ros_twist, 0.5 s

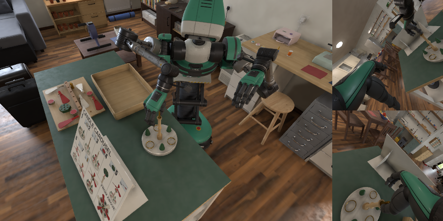R 607 -206 221, 0 0 -100, 81 -58 0, 54, tips 9 9 124, 23 78 126, 6 79 126, -10 41 66, -21 39 60. L 557 149 309, 42 -6 -90, -65 67 -35, 96, tips 15 12 123, 21 -106 124, 4 -106 125, -13 -107 122, -28 -104 102. Base. Camera 1109 -154 834, -67 -2 -74, -5 100 2

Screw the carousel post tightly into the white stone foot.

right_twist: {linear: {x: -0.002, y: 0.000, z: 0.073}, angular: {x: 0.00, y: 0.00, z: 0.00}}
right_gripper: {position: 0.051}
right_thumb: {thumb_x: 0.019, thumb_y: 0.011, thumb_z: 0.001}
right_index: {index_x: 0.000, index_y: 0.000, index_z: 0.000}
right_middle: {middle_x: 0.000, middle_y: 0.000, middle_z: 0.000}
right_ring: {ring_x: 0.000, ring_y: 0.000, ring_z: 0.000}
right_little: {little_x: 0.000, little_y: 0.000, little_z: 0.000}
left_twist: {linear: {x: 0.000, y: 0.000, z: 0.000}, angular: {x: 0.00, y: 0.00, z: 0.00}}
left_gripper: {position: 0.096}
left_thumb: {thumb_x: 0.000, thumb_y: 0.000, thumb_z: 0.000}
left_index: {index_x: 0.000, index_y: 0.000, index_z: 0.000}
left_middle: {middle_x: 0.000, middle_y: 0.000, middle_z: 0.000}
left_ring: {ring_x: 0.000, ring_y: 0.000, ring_z: 0.000}
left_little: {little_x: 0.000, little_y: 0.000, little_z: 0.000}
cmd_vel: {linear: {x: 0.000, y: 0.000}, angular: {z: -0.002}}
